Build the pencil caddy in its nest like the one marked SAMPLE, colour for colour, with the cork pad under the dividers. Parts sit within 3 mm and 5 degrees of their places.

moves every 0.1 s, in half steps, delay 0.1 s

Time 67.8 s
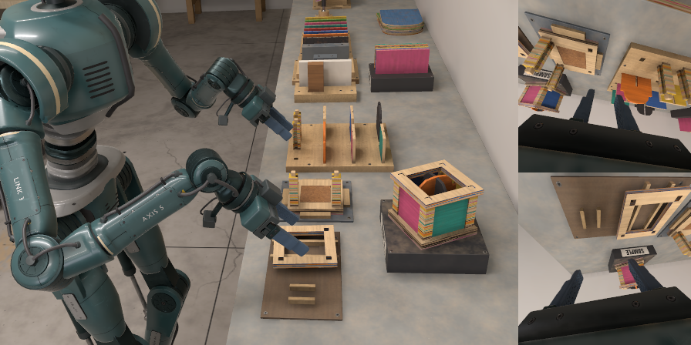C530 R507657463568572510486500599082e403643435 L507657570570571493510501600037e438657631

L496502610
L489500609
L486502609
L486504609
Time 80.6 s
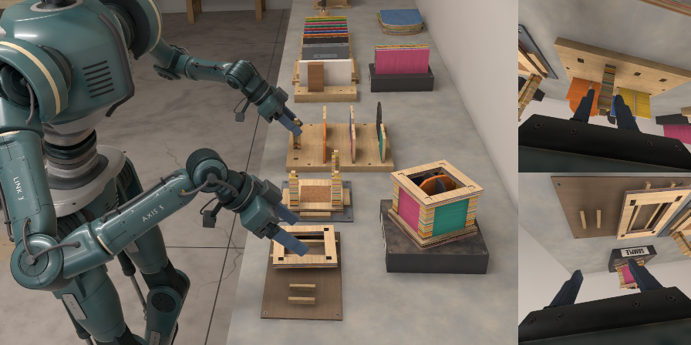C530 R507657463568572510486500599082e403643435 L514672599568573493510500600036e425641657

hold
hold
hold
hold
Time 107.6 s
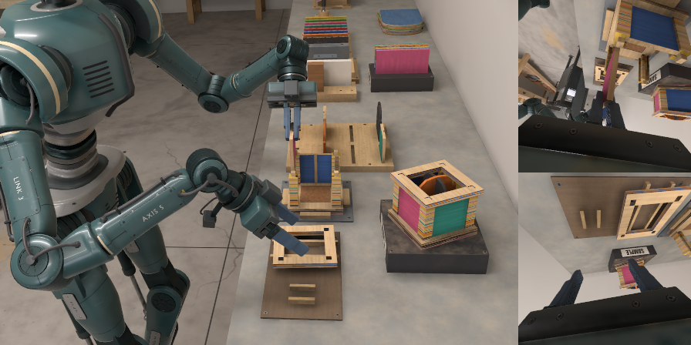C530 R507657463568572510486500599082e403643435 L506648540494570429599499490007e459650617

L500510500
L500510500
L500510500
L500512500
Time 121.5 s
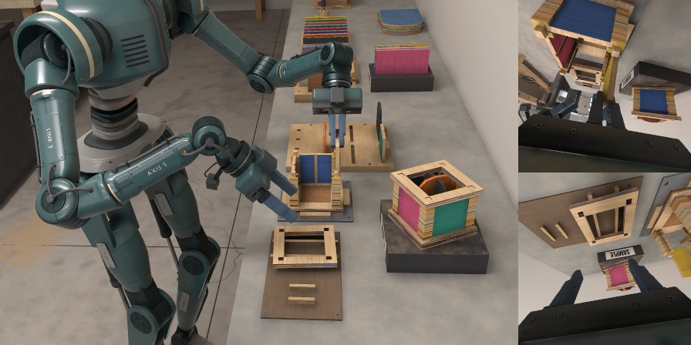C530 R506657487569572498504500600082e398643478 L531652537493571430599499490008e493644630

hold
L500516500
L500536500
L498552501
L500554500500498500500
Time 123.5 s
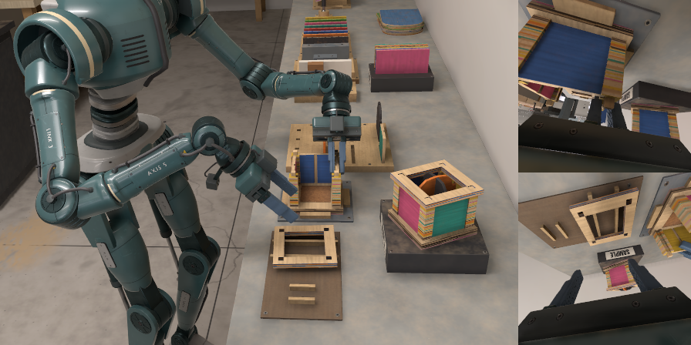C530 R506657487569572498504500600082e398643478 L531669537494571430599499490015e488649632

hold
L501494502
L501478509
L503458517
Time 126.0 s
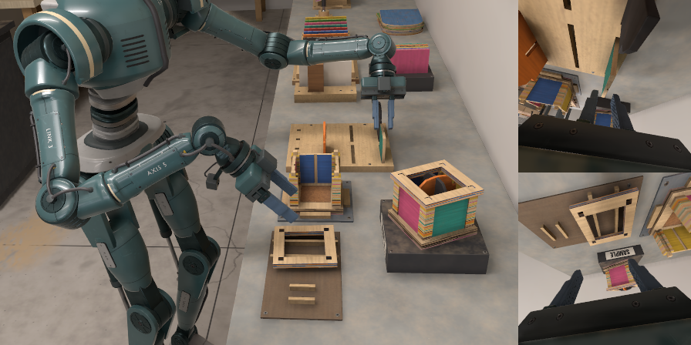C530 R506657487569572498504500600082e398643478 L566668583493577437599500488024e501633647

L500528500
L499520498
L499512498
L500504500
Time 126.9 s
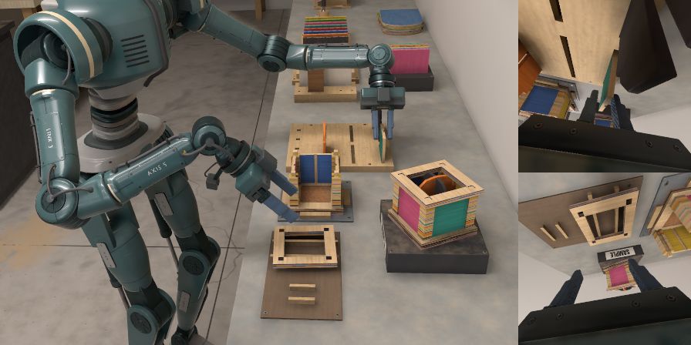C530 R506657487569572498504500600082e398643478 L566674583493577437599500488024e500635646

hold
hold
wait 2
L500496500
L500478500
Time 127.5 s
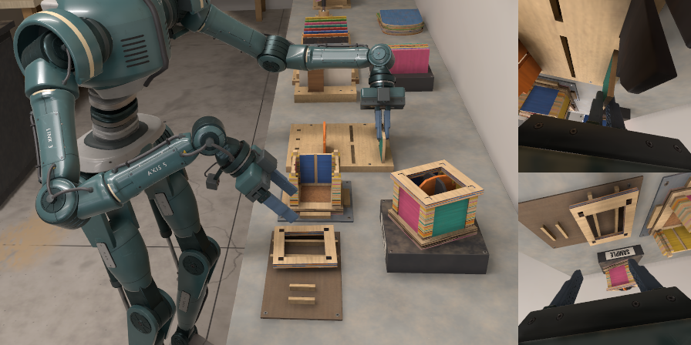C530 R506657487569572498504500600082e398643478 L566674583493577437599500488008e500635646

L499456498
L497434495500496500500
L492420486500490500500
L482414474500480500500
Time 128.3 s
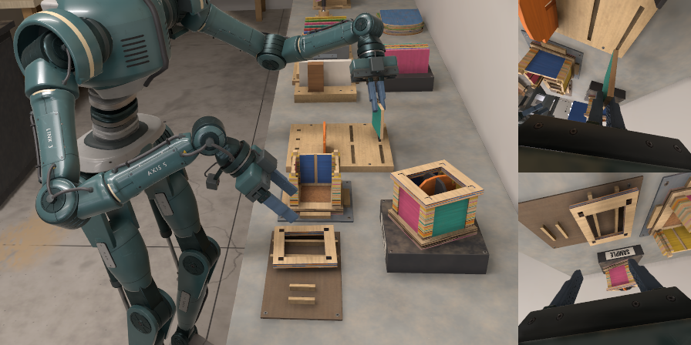C530 R506657487569572498504500600082e398643478 L561650576507577437600499510007e499635650

L462480448498462501500
L460488449500460500500
L460492449501460502500
L463494450501460502500
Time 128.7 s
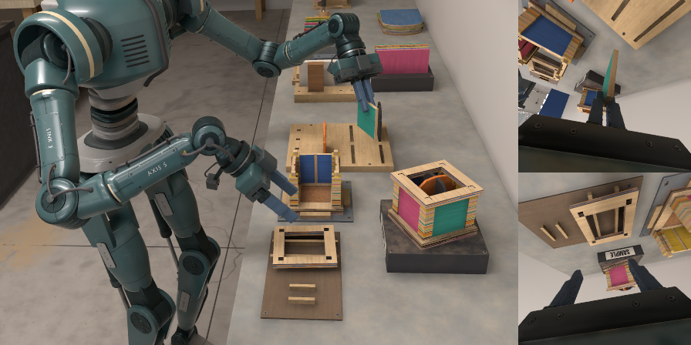C530 R506657487569572498504500600082e398643478 L553645565524577441593500537007e496640647

L463494450500462500500
L460494449500460500500
L459494452500460500500
L459494452500460500500
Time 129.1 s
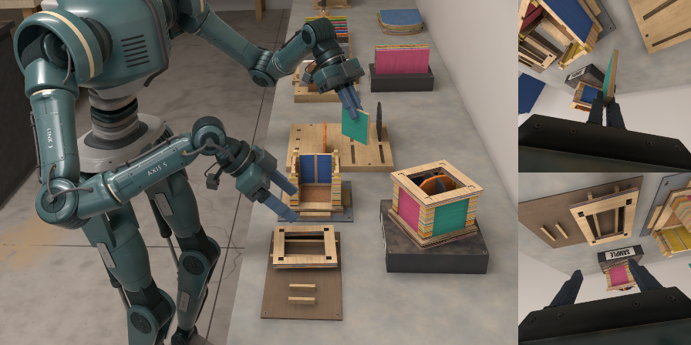C530 R506657487569572498504500600082e399643478 L545643555540577450578500562007e494643638

L459494452500460500500
L459494452500460500500
L459496452500460500500
L460496454500462500500
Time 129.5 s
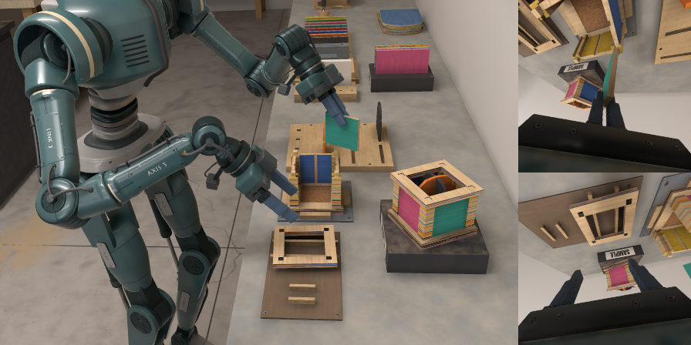C530 R506657487569572498504500600082e399643478 L536642545553576463557500582007e491645624

L459496455502462499500
L459498455502460499500
L459502455500460500500
L463504462500466500500
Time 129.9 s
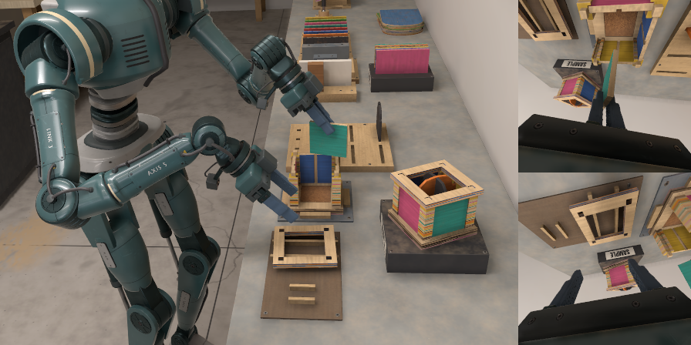C530 R506657487569572498504500600082e399643478 L528641536562576479532500595007e486643608

L470510469500474500500
L480516479500482500500
L488520488500488500500
L494516494
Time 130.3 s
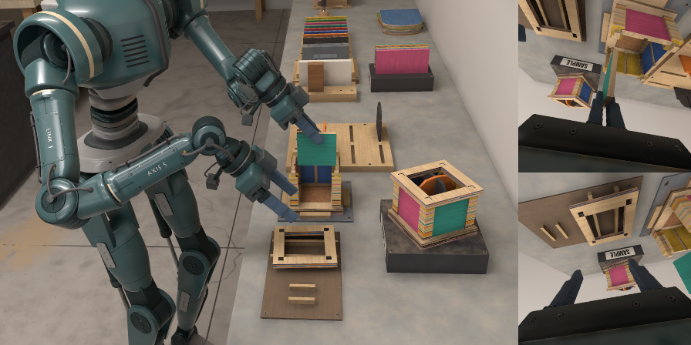C530 R506657487569572498504500600082e399643478 L521643529565576492511501599007e481641597

hold
hold
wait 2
L498502501
L498504501500502500500
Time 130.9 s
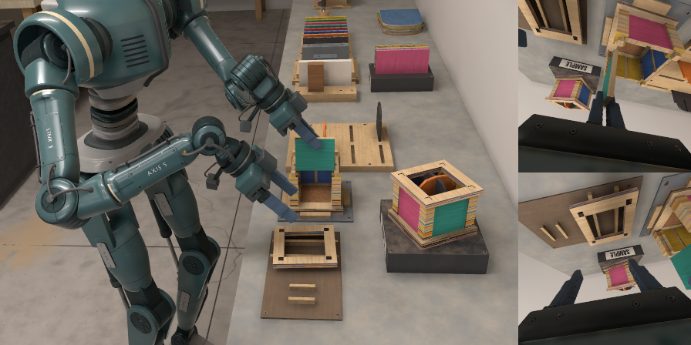C530 R506657487569572498504500600082e398643478 L521645528565576493509501600007e480641597

L498508501
L499510503
L501510502
L500510500
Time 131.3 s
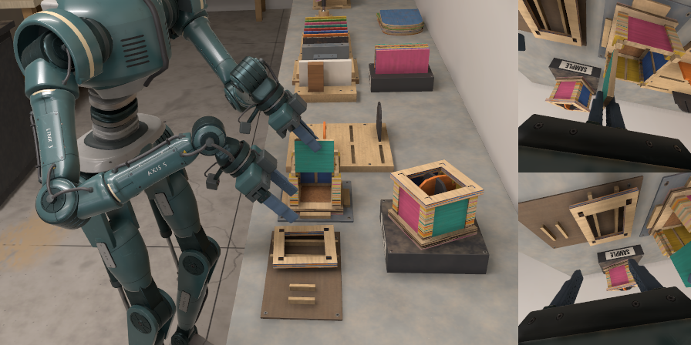C530 R506657487569572498504500600082e398643478 L520646528565576493510501599007e479642598

L500510500
L500510500
L500510500
L500510500
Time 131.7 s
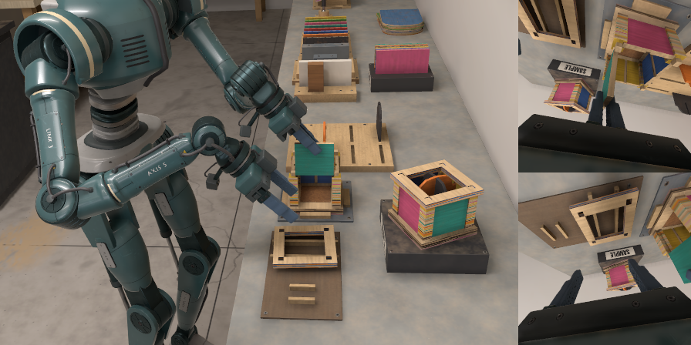C530 R506657487569572498504500600082e398643478 L520648528565576493510501599007e479643598

L500510500
L500510500
L500510500
L501508502
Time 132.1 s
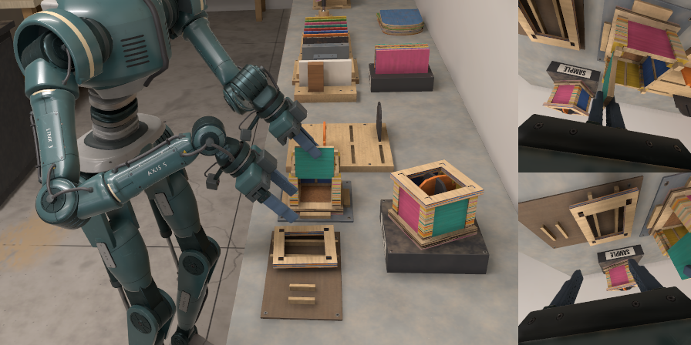C530 R506657487569572498504500600082e398643478 L520650528565576493510501599007e478644599

hold
L500500500
hold
hold
L500516500
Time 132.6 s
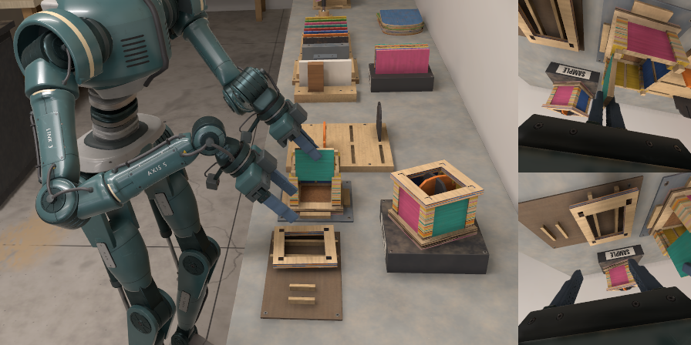C530 R506657487569572498504500600082e398643478 L520651528565576493510501599007e478644599

L500534500
L498550501
L498556501
L498554501
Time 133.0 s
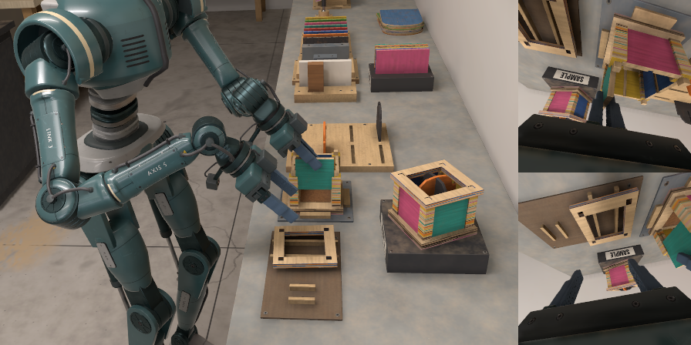C530 R506657487569572498504500600082e398643478 L520659528565576493510501599007e477646601

L499548503
L501538502
L501528502
hold
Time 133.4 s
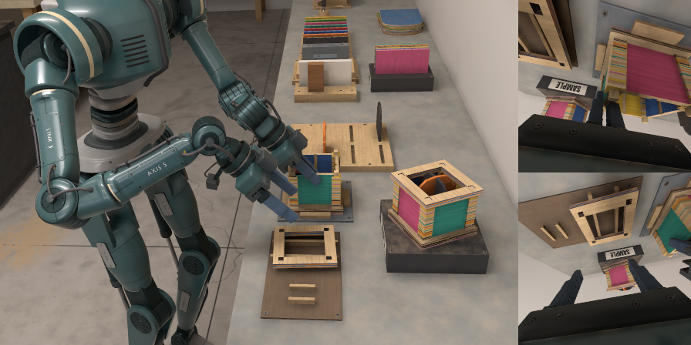C530 R506657487569572498504500600082e398643478 L520668528565576492510501599008e474650603

L498504501
L498504501500500500500
hold
hold
L500500500500500500500
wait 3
L500500500500500500517
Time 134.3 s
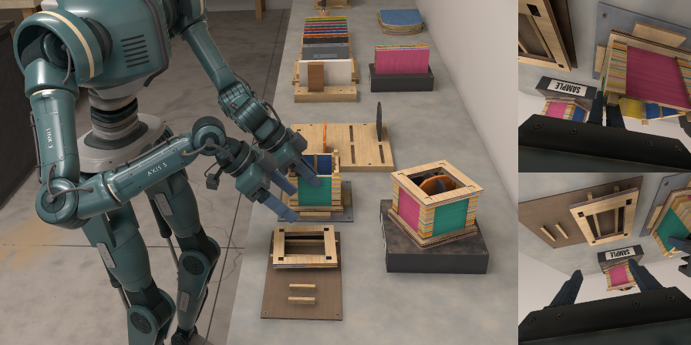C530 R506657487569572498504500600082e398643478 L520668528565575492510502599007e474650604

hold
hold
hold
hold
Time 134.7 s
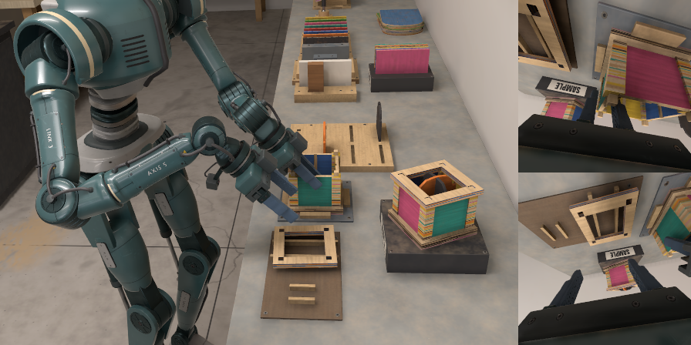C530 R506657487569572498504500600082e398643478 L520668528565575492510502599024e474650604

L500484500
L500464500
L501440502500502500500
L506424506500504500500
L521428527500514500500
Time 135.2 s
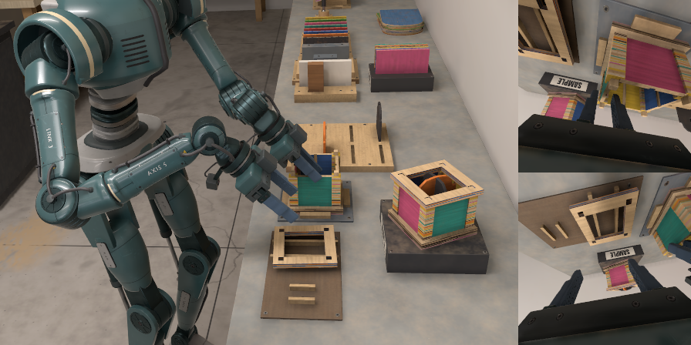C530 R506657487569572498504500600082e398643478 L520662529565575492511502599024e475649603

L535446551501528497500
L544474569501536497500
L546494573499540498500e535516605
L546504573499540498500e530512612
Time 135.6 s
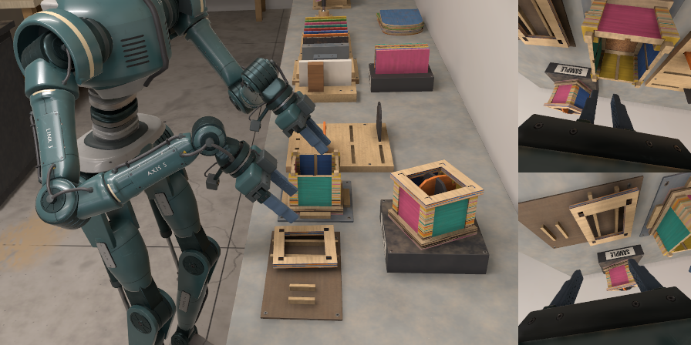C530 R506657487569572498504500600082e398643478 L526651538564575481528501596024e482649612

L546508573498538497500e522506613
L545508571498538497500
L543508572496538498500
L543506572496540498500
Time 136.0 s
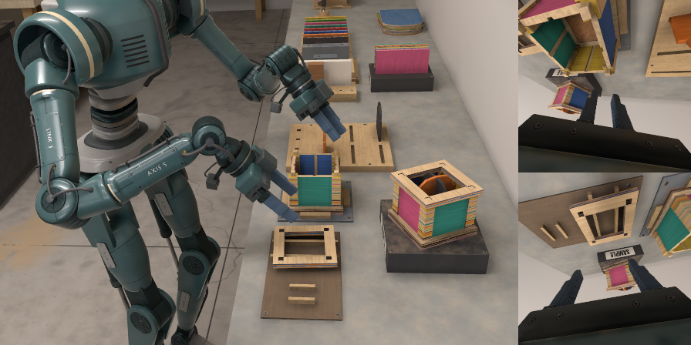C530 R506657487569572498504500600082e398643478 L536652553557573463554501584024e487650635

L544506574496540498500
L543508575499538498500
L543510575499538498500
L542508573496538498500
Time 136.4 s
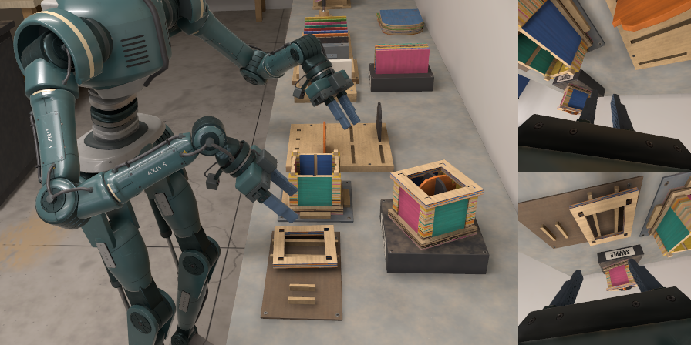C530 R506657487569572498504500600082e398643478 L545654568545572448575500566024e488646657

L542506573496538498500
L541506576496540498500
L541506576496540498500
L540506574496540498500
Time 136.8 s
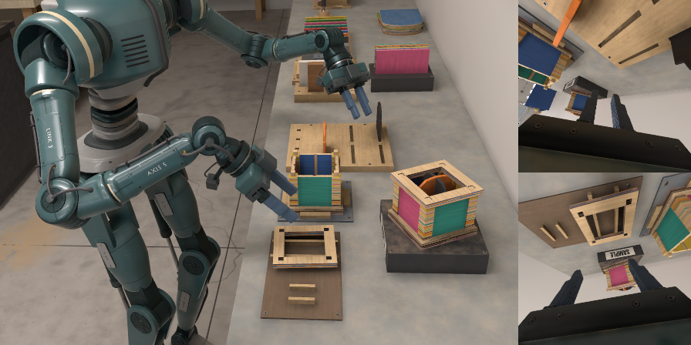C530 R506657487569572498504500600082e398643478 L554656583529571436591500542024e488639671

L539506572496540498500
L538508575496540498500
L538510575497538499500
L534508568499534498500
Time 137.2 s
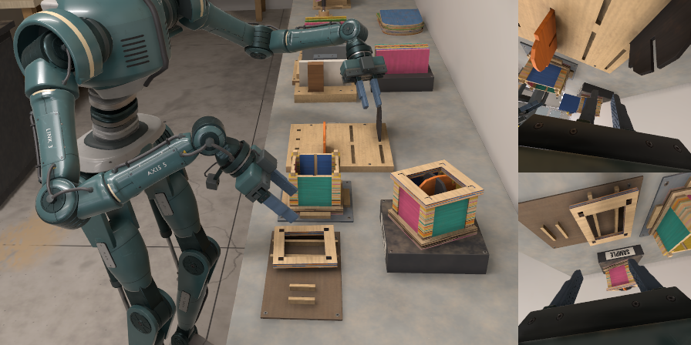C530 R506657487569572498504500600082e398643478 L562658599510569428599500514024e491634673

L529508555499530498500
L520508541499522498500
L513504529499516498500
L508502516
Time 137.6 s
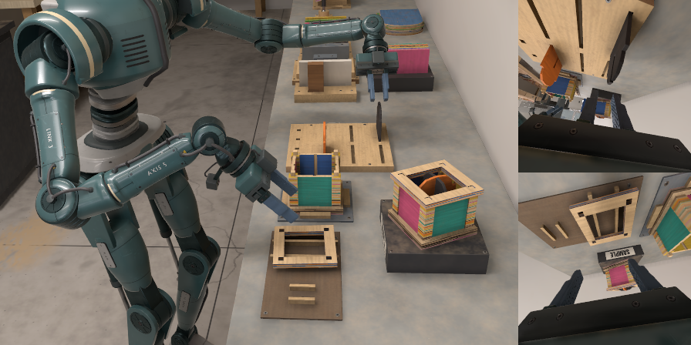C530 R506657487569572498504500600082e398643478 L568659611494568427600500492024e498628668

hold
hold
L500502500
hold
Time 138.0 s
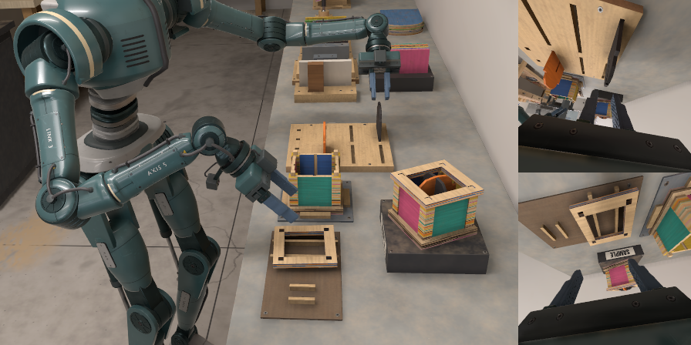C530 R506657487569572498504500600082e398643478 L569659613492568427599499489024e500627666

hold
L500514500501502502500
L500528500
L499534498
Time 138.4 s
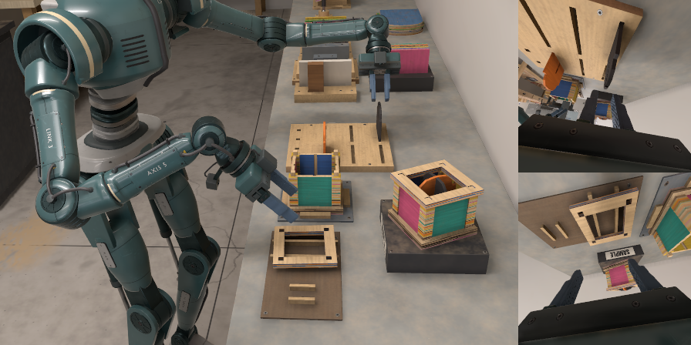C530 R506657487569572498504500600082e398643478 L569662613491568427599500488024e500627666

L499534498
L500530500
L500524500
hold
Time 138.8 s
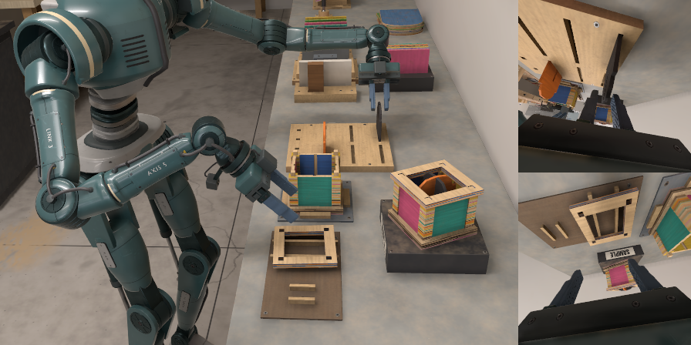C530 R506657487569572498504500600082e398643478 L569668613491568427599500488024e500628664

L498504501
hold
hold
L500500500500500500476
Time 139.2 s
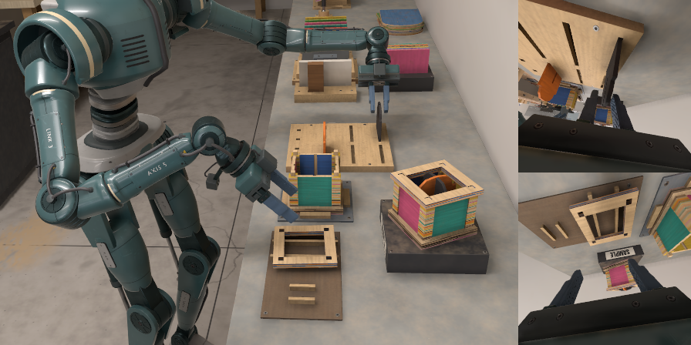C530 R506657487569572498504500600082e398643478 L569669613491568427599500488024e500629664

hold
hold
hold
hold
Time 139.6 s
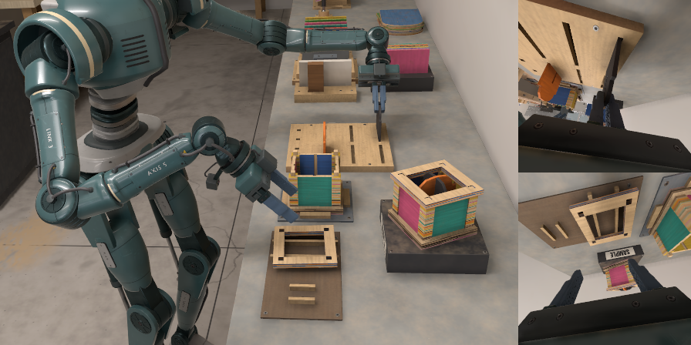C530 R506657487569572498504500600082e398643478 L569669613491568427599500488006e500629664

hold
L500496500
L500480500
L499458498
L489436490
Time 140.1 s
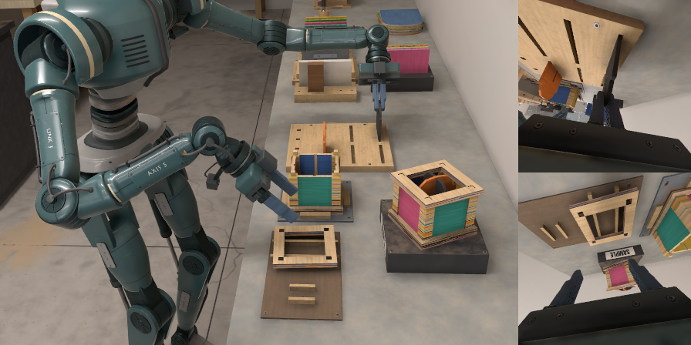C530 R506657487569572498504500600082e398643478 L569666613491568427599500488005e500628664

L478424478498500501500
L457426460
L441436445
L426456432
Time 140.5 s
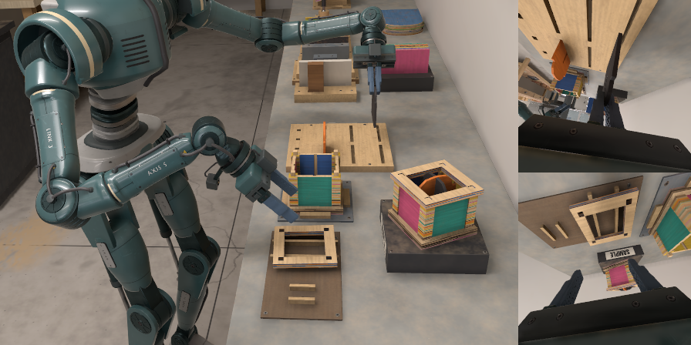C530 R506657487569572498504500600082e398643478 L563652607491568427599500489005e498628669

L422468425e477516521
L422478421
L424482420
L428484415
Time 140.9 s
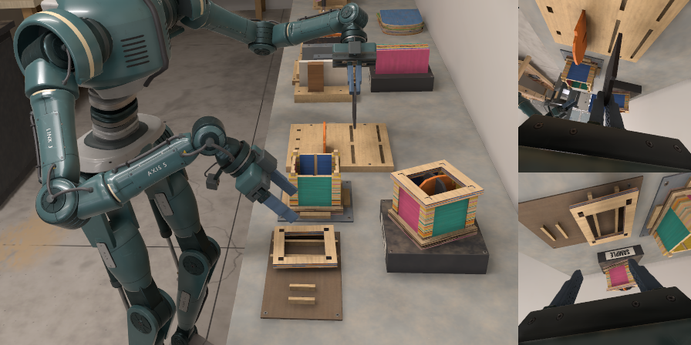C530 R506657487569572498504500600082e399643478 L547646592492568427599500489005e493631673

L432484410
L439484406
L447484404500500500500
L452484401
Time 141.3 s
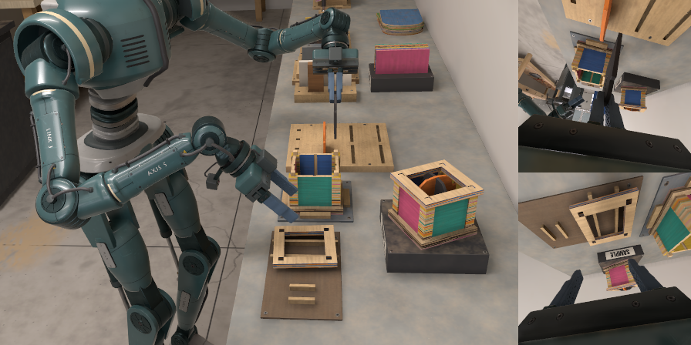C530 R506657487569572498504500600082e399643478 L533642573492568427599500489005e493635668

L457486398
L461488397
L462490399
L467498410
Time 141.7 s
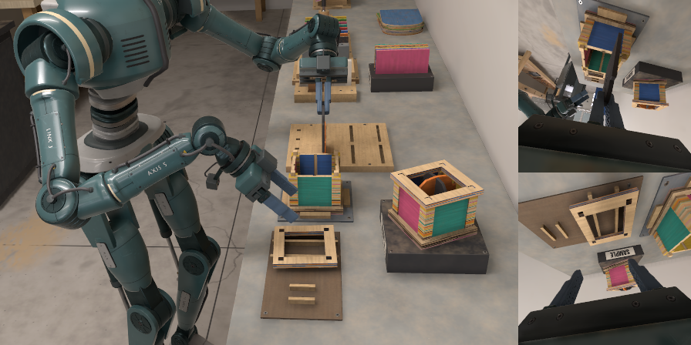C530 R506657487569572498504500600082e399643478 L524639552492568427599500489005e497637654

L474506427
L485516455
L493520476
L498516492
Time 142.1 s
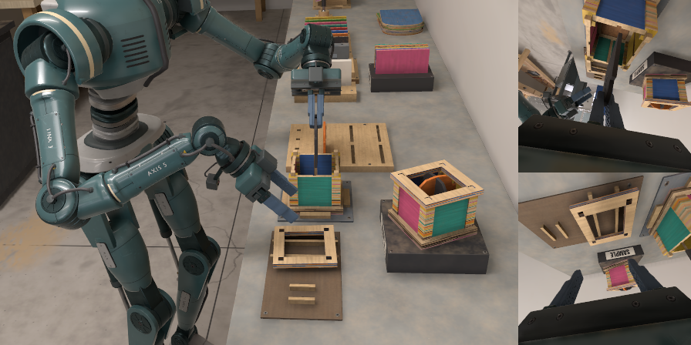C530 R506657487569572498504500600082e399643478 L519641539492567427599499489005e498638642

hold
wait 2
L498502501
L497504502
L497506502
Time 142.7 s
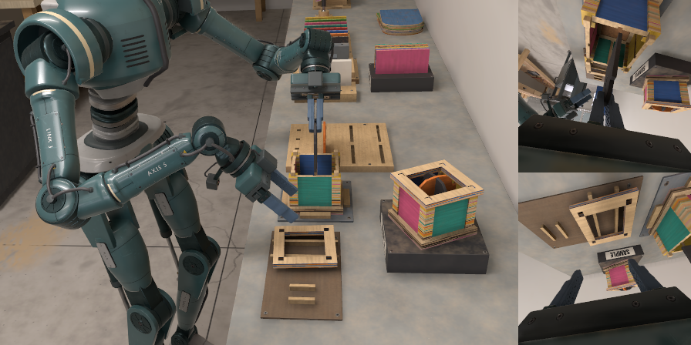C530 R506657487569572498504500600082e399643478 L519643538492567426599499489005e498639641

L498508501
L500510500
L500512500
L500510500502498499500
